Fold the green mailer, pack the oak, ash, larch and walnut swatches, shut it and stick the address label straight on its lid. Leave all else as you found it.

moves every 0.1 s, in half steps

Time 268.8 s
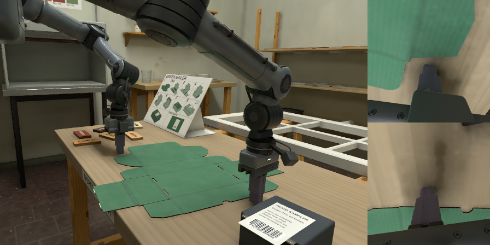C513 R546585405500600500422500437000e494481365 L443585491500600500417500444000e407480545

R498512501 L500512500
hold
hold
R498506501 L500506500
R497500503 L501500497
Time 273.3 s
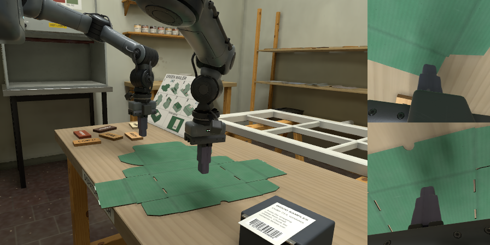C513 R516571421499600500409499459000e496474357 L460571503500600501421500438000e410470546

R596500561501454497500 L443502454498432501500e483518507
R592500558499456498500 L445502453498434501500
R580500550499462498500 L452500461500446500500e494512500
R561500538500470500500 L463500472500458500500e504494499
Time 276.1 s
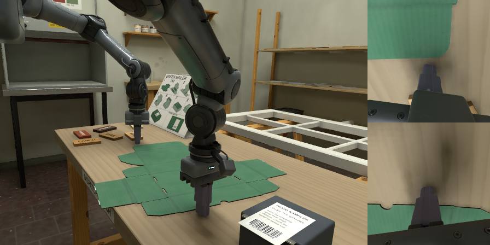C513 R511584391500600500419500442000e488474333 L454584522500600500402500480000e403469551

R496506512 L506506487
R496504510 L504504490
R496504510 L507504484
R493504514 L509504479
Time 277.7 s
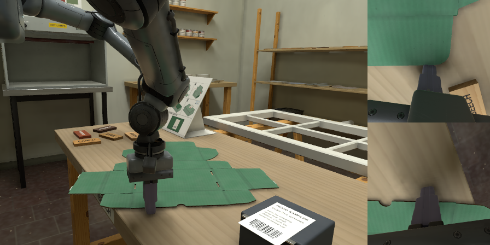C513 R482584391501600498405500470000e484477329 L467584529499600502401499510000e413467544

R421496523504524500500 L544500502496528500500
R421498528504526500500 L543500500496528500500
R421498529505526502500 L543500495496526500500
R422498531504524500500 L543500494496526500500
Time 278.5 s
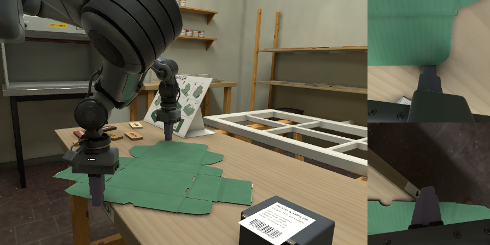C513 R450584399500600499400500505000e483489338 L485583533501600502410500544000e425468532

R476496514e504510516 L514502492496510501500e507516486
R488498496504504500500e497498488 L509502505
R494482485e497486477 L506486510
R497452488e509474490 L504456509
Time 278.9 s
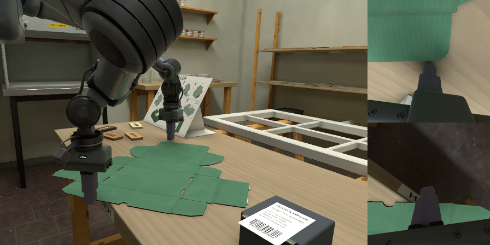C513 R446581398500600500400500509000e484489338 L487581534500600500412500548000e426470530

R523440510502490499500e527454513 L489440494500486500500
R560450532500476500500e536444524 L463446467500462500500
R589468544498468501500e537438533 L443466443500444500500
R603486551498462501500e529450536 L434484432498434501500
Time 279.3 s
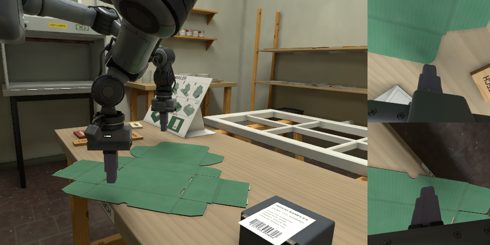C513 R460571405500600500400500490000e490478342 L478571525500600501402500518000e419462540

R609496557500460500500e522466532 L432498428498432501500
R609500557500460500500 L433502430500432500500
R609500556500460500500 L433502430500430500500
R609500557502460499500 L433500430498430501500e479516513
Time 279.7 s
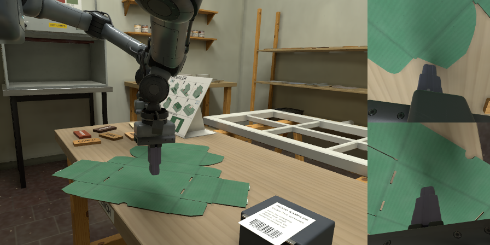C513 R485571418500600500408500460000e495472350 L463571510501600501406501466000e411467546

R609498557502460499500 L433500430498430501500e488510507
R609498557499460498500 L433500430498430501500e489516504
R609500557499460498500 L430502429499430503500e493526499
R607500558502460499500 L431502431501430502500e498528494
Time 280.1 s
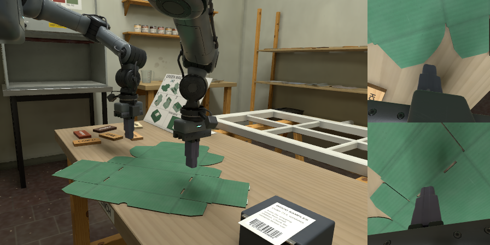C513 R509571431499600500424500435000e497469364 L448571494500600500436500423000e408470547

R609500556502460499500 L432500428500430500500e503526490
R609500556499460498500 L434500427498430501500e513518484
R599500553499464498500 L440500436498438501500e524502480
R583500544499470498500 L449500449500448500500e524502480
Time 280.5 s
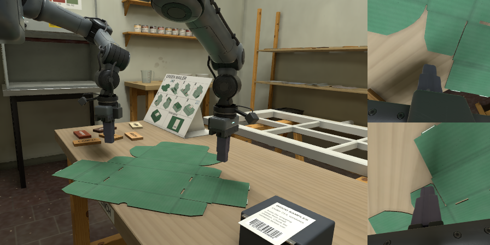C513 R531571442499600500446500416000e497468385 L435571480500600500480500402000e411474544

R554500528501480497500 L467500466500464500500
R523500510 L485502484
L496500495
hold
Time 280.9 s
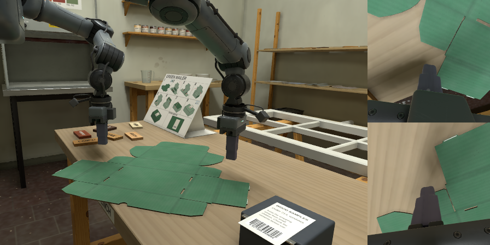C513 R536571445500600501451500413000e495468393 L431571476500600500491500400000e413475542

hold
R499526498 L501524502
R499548498 L499548503
R495552498 L496552501
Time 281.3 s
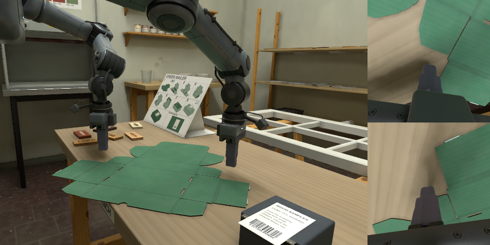C513 R536576444500600501451500413000e493472395 L431576477500600500491500400000e412478541

R498542501 L497542499
R500532500 L502530499500500500500
R496522501 L504522500
R490514502 L512514497
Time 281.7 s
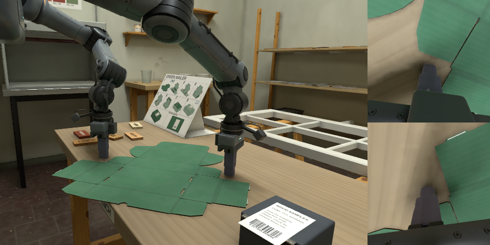C513 R536584445500600501451500413000e491477398 L432584477500600500491500400000e411483540

R485508506 L517508493
R487504505 L515504494
R488504503 L511504496
R486504503 L511504496e511496491
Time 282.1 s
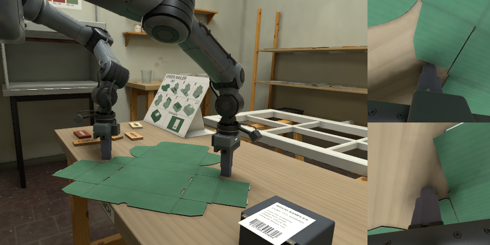C513 R533585446501600501451501413000e491477397 L434585476499600500491500400000e413483538

R483502505 L517504493
R486498503 L511498496
R488492503 L513494499499500498500
R493492499501506504500 L521492509499504498500
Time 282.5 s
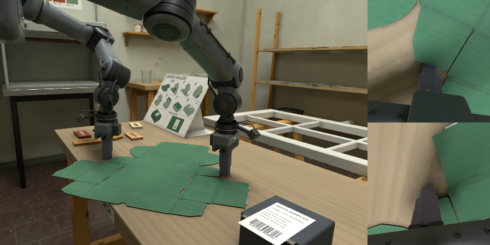C513 R532584445502600500451501413000e492476395 L435584475498600500490500400000e414482538

R498498494501512504500 L533494523499510496500
R504502488500516504500 L546496535499516496500
R504502483501522504500 L555496545499520496500
R503500481501526504500 L563496550499524496500
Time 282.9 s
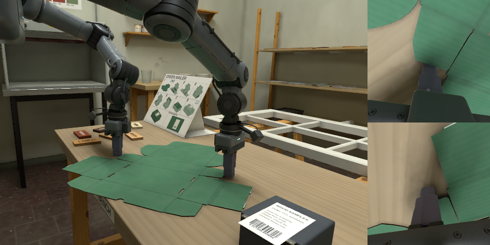C513 R535583442502600500440501420000e493477393 L442584483498600501479500402000e413479540

R503502480501526504500 L566496551499526496500e505474507
R501502480501526504500 L569496548498526494500e510472503
R499502481501526504500 L570496545498526494500
R496502480501526504500 L571496543499526496500
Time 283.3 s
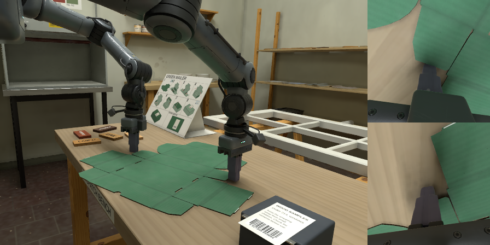C513 R537583435501600499423501436000e494477388 L456584496498600501457500410000e415474540

R493502481503526503500 L572498540499526496500
R491500482503528503500 L575496537498528494500
R490500485501528504500 L574496535498528494500
R486500486501526504500 L575496532499528496500
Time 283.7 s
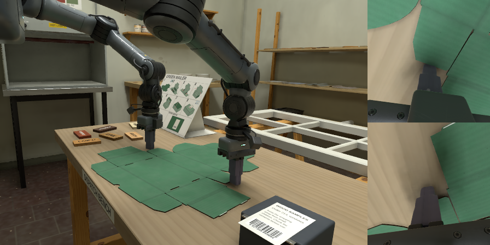C513 R537583429501600499412500453000e495478382 L470584506498600501440500420000e419472537

R484500487503526503500e505498470 L577496530497528497500e535488464
R485500489503524501500 L574496522497526497500
R484500493503522501500 L567496516499524496500
R484502498503516503500 L551498510499520496500
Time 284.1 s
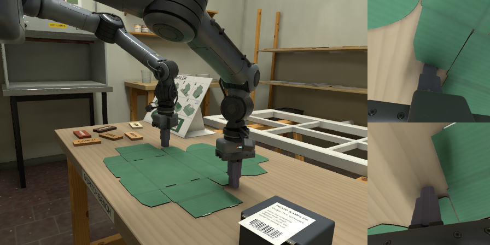C513 R535583425502600499405501468000e495478375 L482584512498600502427500431000e426470529

R487502501503512503500 L536500505497514497500
R495502498 L517504506497508497500
R501506493 L504506509
R503506492 L495504509
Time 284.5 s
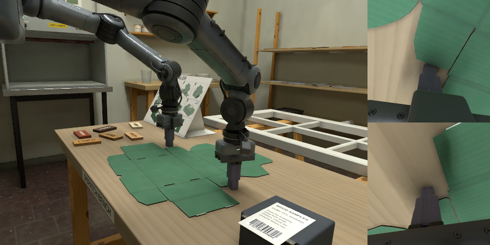C513 R535584423501600500404500473000e495479373 L486584515500600501423500437000e428471527

hold
L500500500
hold
hold
R499502503 L502502495
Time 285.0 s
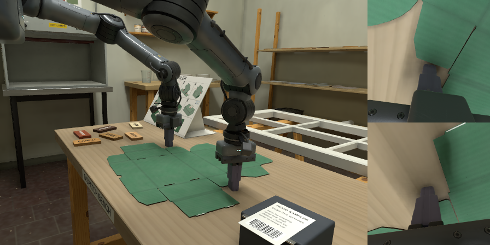C513 R535585423500600500404500473000e495479373 L486585515500600500423500436000e427471527

R498504505 L504504490
R496504510 L507504484
R493502516 L508504482
R493498514 L504498488
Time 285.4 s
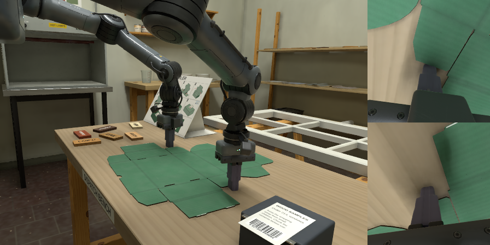C513 R535585423501600499404500474000e495479374 L487585514500600501423500436000e428472526

R493490514 L504490490
R493478516 L507478486
R492470518 L510470483497500499500
R490466523 L511468478
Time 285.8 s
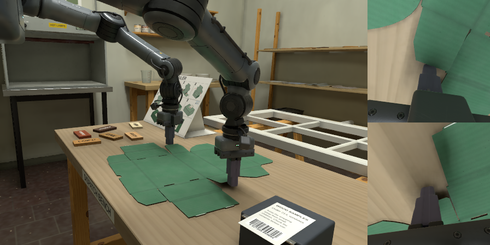C513 R534582424501600499403500474000e496477372 L487582513499600502423500436000e428469526

R487466527 L513466473
R484466535 L516466465
R480468541 L520466459
R476472546 L523472454
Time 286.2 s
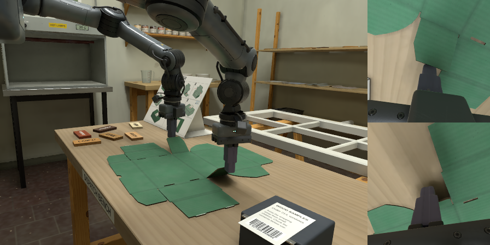C513 R532573429501600499404501474000e497473372 L489573509499600502423500436000e429465526

R473478550 L525478449e519488473
R472486548503498503500 L524488447497500499500e519492467
R473492550505500502500 L525494449495500498500
R473504550510500504500 L526504451491500495500
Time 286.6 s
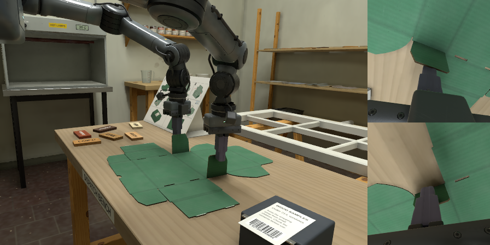C513 R526569439500600501404500473000e497473378 L495569498500600499423499436000e434464520

R474514549513500506500 L526514453489500494500
R478526541511500506500 L523526456489500494500
R480536536509500507500 L517536463489500494500
R486542525506500504500 L512540476
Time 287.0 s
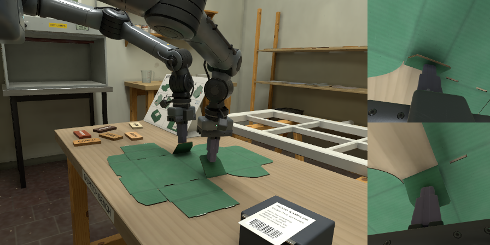C513 R521574449495599510404498473000e495477381 L500574488505599491423498437000e435469515

R491542514 L507542486497500499500
R498536505 L503538492
R500526500 L500526500
R504492494e505488491 L497492508
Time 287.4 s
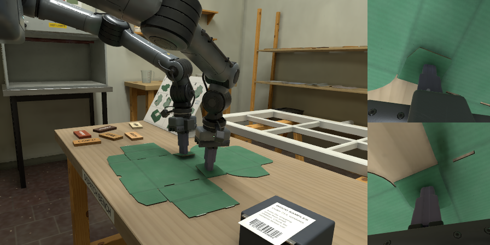C513 R520582451494599511404497473000e493482385 L501582486505599489423497437000e435475510

R509460484499500498500 L491460516503498501500
R523448465491500495500 L484448536508500503500
R529454448486500493500 L474454554514500507500e494454533
R531472438486500493500 L466472565514500507500e490464534
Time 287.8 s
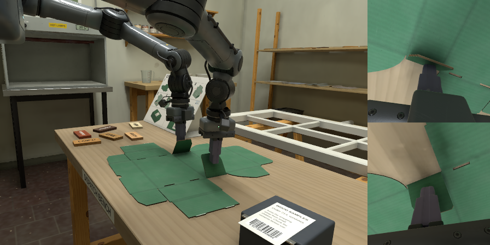C513 R524572444498600506404499473000e496475379 L497573494503600495423499436000e434467518

R528492431489500494500 L459490559511500506500e483480537
R489504429 L433506531e470490553
R448510428 L410510495e461492563
R422516424 L394514478
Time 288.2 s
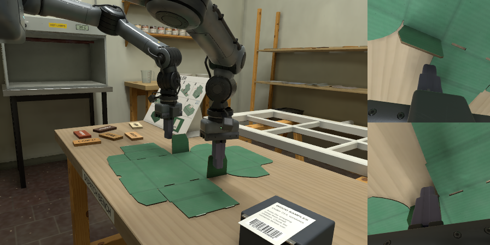C513 R522572428501600501404501473000e497473366 L483572501500600500423500436000e428463529

R419516421 L392514477
R421512422 L390514479
R420512420 L390514478e457506543
R419514421 L387514476e459506538
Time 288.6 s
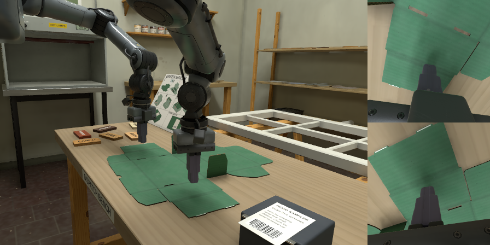C513 R504575411501600501404501473000e492475345 L459575496500600500423501436000e417465541

R421514422 L392512479e460512533
R433512434 L407512483e468512523
R450508451 L430508487
R474504474 L465504493
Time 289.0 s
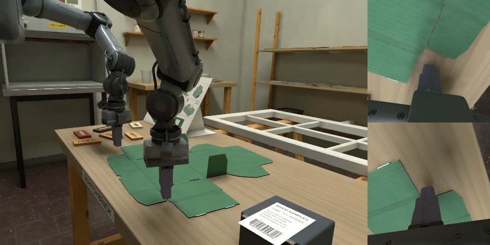C513 R490577397501600501404501473000e486474330 L440577492500600500423500436000e410467547

L490502497
hold
hold
R499516496 L499516498
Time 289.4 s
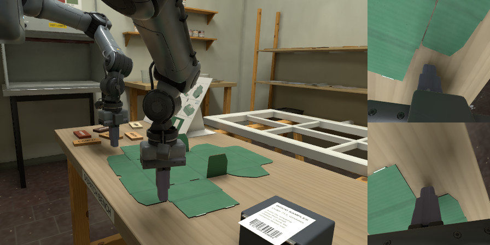C513 R489578395501600501404501473000e486474329 L437578492500600500423500436000e410467547

R499530496e502508510 L499530498
R497530499 L501530497
R498522505500500500500 L503522497
R495514509 L504514490
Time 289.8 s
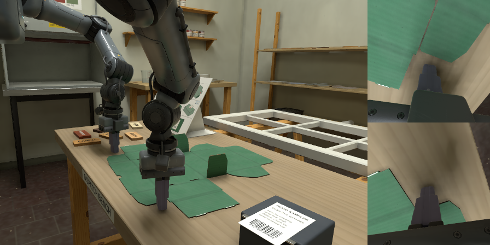C513 R488584395500600501404500473000e486476331 L437584491500600500423500436000e410471545

R493508514 L507508484
R494506513 L507504486
R496504510 L506504489
R491504516 L506504489
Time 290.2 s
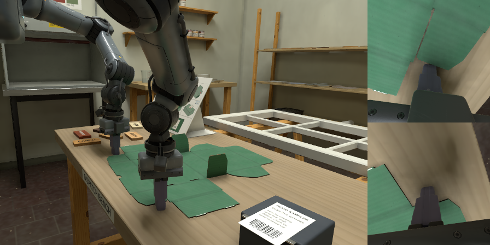C513 R487585397500600500404500473000e487478333 L439585488500600500423500436000e412473543

R490504519 L506504487
R491498514 L504498490
R492490512 L504490490
R491478514 L507478486
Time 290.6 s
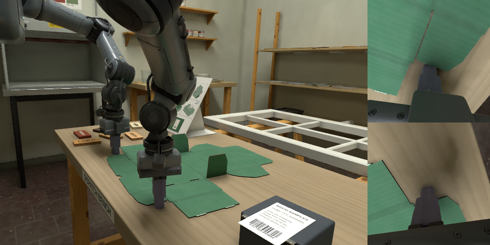C513 R486584398501600499404500473000e487478334 L439584488499600502423500436000e413473542

R492470518 L510470483
R490466523 L513466478
R488464529 L515464472e513478495
R484466535 L521464466
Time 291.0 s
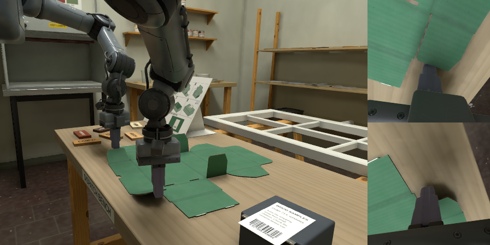C513 R485577400501600498404501473000e488475335 L440577487498600503423500436000e415468542

R481468538 L522466459
R477472544 L525470455
R474478549 L526478451
R474484549503500501500 L526486451497500497500
